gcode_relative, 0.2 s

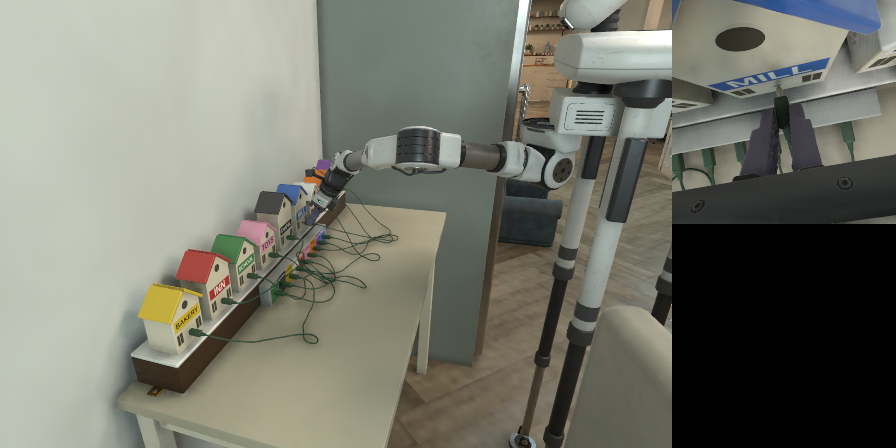R 890 -20 113, 51 0 -86, 2 -100 0, 12. Base. Camera 381 1132 642, 32 -86 -40, -94 -33 -3

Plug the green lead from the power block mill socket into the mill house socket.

G91 G1 X5.3 Y0.1 Z0.0 A0.0 B0.0 C0.0 S0.0
